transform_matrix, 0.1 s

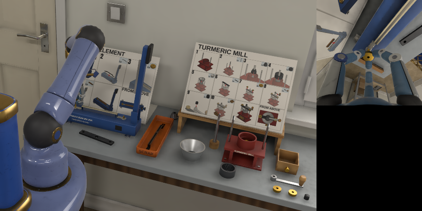R 568 180 92, 1 0 -100, -99 -16 -1, 20, tips 0 -20 146, 15 8 146, -16 7 146. Base. Camera -833 -613 947, 84 25 -47, 33 -94 9
matrix: 0.156 -0.988 0.008 0.568 -0.988 -0.156 0.001 0.180 0.000 -0.008 -1.000 0.092; gripper: 0.020; thumb: 0.000 -0.020 0.146; index: 0.015 0.008 0.146; middle: -0.016 0.007 0.146
base: 0.000 0.000 0.000

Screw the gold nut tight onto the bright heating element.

matrix: 0.156 -0.988 0.008 0.568 -0.988 -0.156 0.001 0.180 0.000 -0.008 -1.000 0.087; gripper: 0.005; thumb: 0.000 -0.006 0.139; index: 0.004 -0.002 0.139; middle: -0.005 -0.003 0.139
